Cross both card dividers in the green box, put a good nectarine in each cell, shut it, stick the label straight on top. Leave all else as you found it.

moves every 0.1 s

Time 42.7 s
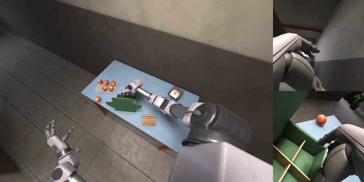C558 R475718366497600500400497508070t515488623i525601626m505544574r489540566l473538559e551649307 L391659281485533593565575484096t515512623i526395624m505394625r484394622l460398603e480656188 E440558

L529506489484525494500
L524512483480520490500
L518517477477514487500
L513519473476509486500
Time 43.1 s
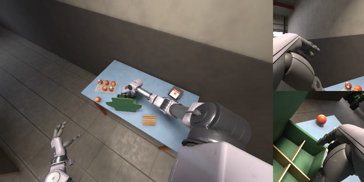C558 R475718366497600500400497508070t515488623i525601626m505544574r489540566l473538559e551649307 L403665275518555581563557447096t515512623i526395624m505394625r484394622l460398603e480657185 E440558

L509518470476504486500
L506516468476500486500
L503513469479497487500
L501511471481495489500
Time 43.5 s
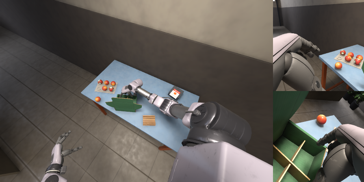C558 R475718366497600500400497508070t515488623i525601626m505544574r489540566l473538559e551649307 L406672261532574560571523433096t515512623i526395624m505394625r484394622l460398603e480657183 E440558

L500508473484493490500
L500505478487493492500
L500504483490495494500
L499502489494497497500
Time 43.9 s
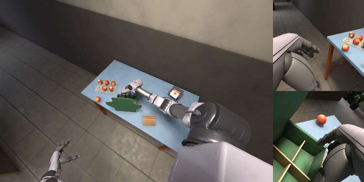C558 R475718366497600500400497508070t515488623i525601626m505544574r489540566l473538559e551649307 L407675251536580548578501438096t515512623i526395624m505394625r484394622l460398603e480657181 E440558

L499501495497498499500
hold
hold
hold
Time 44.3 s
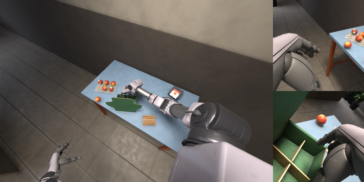C558 R475718366497600500400497508070t515488623i525601626m505544574r489540566l473538559e551649307 L406675249536581546579499439096t515512623i526395624m505394625r484394622l460398603e480657181 E440558

hold
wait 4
B503499500
B510496500
B520491500
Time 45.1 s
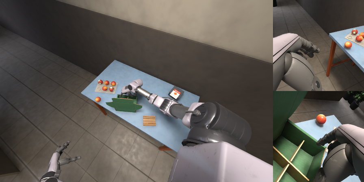C559 R474718366498600500400498508070t515488623i525601626m505544574r489540566l473538559e551649307 L406675250536581546579499439096t515512623i526395624m505394625r484394622l460398603e480657182 E440558

B530486500
B539483500
B547480500
B556476500
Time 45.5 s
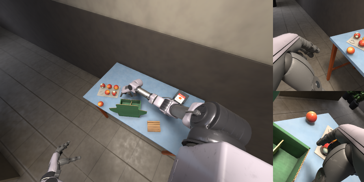C559 R472716368497600500400497508070t515488623i525601626m505544574r489540566l473538559e550647308 L404673251536581546580499440096t515512623i526395624m505394625r484394622l460398603e480655182 E440558

B560473500
B564472500
B563472501
B563473501
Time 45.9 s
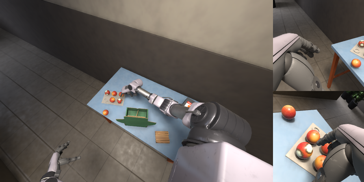C559 R473714370497600500400497509070t515488623i525601626m505544574r489540566l473538559e551645308 L404672254537581546579499439096t515512623i526395624m505394625r484394622l460398603e479653183 E440558

B562473500
B558475500
B551477500
B543481500
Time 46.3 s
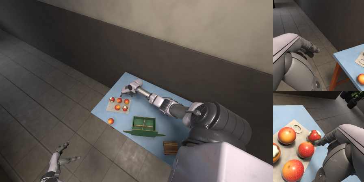C557 R473709373497600500400497509070t515488623i525601626m505544574r489540566l473538559e550640312 L404666256536581546579499439096t515512623i526395624m505394625r484394622l460398603e479648186 E441558

B535485500
B525489500
B514493500
hold
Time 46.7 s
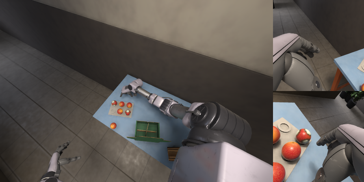C559 R473714369497600500400497509070t515488623i525601626m505544574r489540566l473538559e549645309 L404672252537581546579499439096t515512623i526395624m505394625r484394622l460398603e478654184 E441558

hold
hold
hold
hold
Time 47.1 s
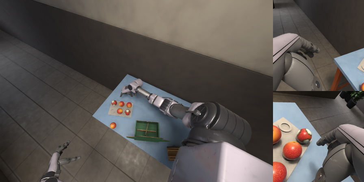C559 R473714368497600500400497509070t515488623i525601626m505544574r489540566l473538559e549645309 L404672252537581546579499439096t515512623i526395624m505394625r484394622l460398603e478654184 E440558

hold
R494501486500495500500t500501500i500501499
R487502471500490500500t500504501i500498500
R480504458500486500500t500507501i499495499
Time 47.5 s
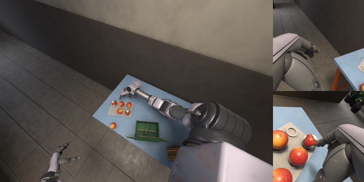C559 R471714363497600500400497502066t515489623i525598627m505544574r489540566l473538559e548646306 L404672252537581546579499439096t515512623i526395624m505394625r484394622l460398603e478654184 E440558

R478504453500484499500t500509501i499494499
R476504450500483499500t500511501i499495499
R476504449500483499500t500507500
R477504450500483499500t500505500i500496500
